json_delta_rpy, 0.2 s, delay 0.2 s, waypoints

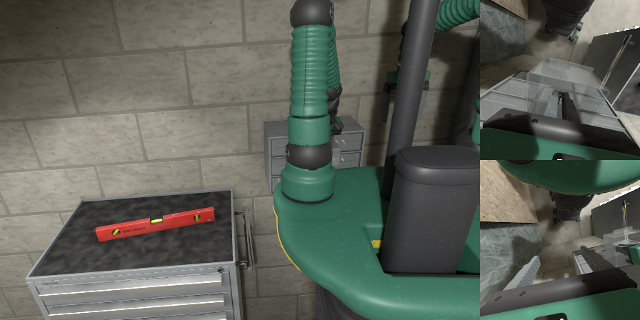R 359 -126 399, 0 0 -100, -12 99 0, 96. L 409 112 249, 24 3 -97, -13 99 0, 12. Camera -645 286 769, 89 10 -45, 8 -99 -6

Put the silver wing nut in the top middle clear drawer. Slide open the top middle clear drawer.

{"right": {"position": {"x": -0.5, "y": 0.1, "z": 0.2}, "rotation": {"roll": 0.2, "pitch": -0.8, "yaw": 0.3}}, "left": {"position": {"x": -0.2, "y": 0.3, "z": 0.0}, "rotation": {"roll": 0.4, "pitch": 0.3, "yaw": 0.6}, "grip": 0.25}}
